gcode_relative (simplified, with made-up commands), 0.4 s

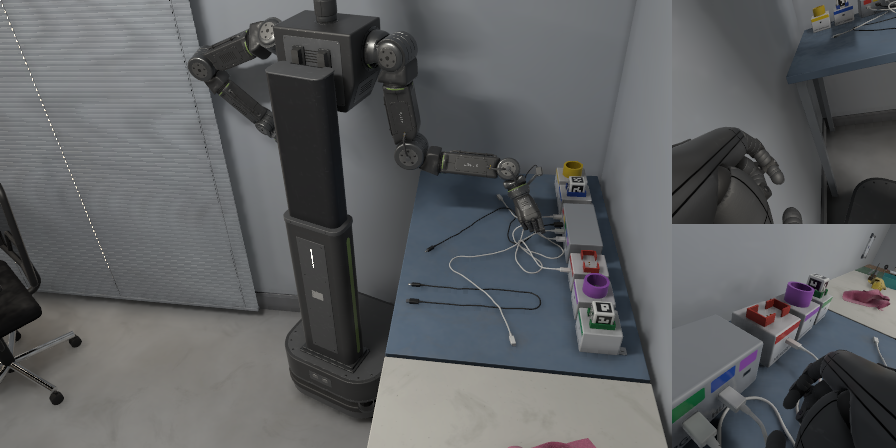R 116 -653 69, 23 -36 -90, -85 -53 -1, 12, tips 14 22 90, 15 57 91, 6 37 63, -9 34 56, -18 33 50. L 132 222 75, -21 -27 -94, -79 62 0, 13, tips 14 -21 90, 15 -58 91, 6 -37 62, -8 -33 55, -18 -33 50. Base. Camera -1359 -989 1152, 66 48 -58, 54 -84 -9

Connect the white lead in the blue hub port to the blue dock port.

T1 G91 G1 X-2.6 Y18.5 Z4.2 A0.3 B0.0 C16.3 S12.3
T2 G91 G1 X0.0 Y0.0 Z0.0 A0.0 B0.0 C0.0 S13.4
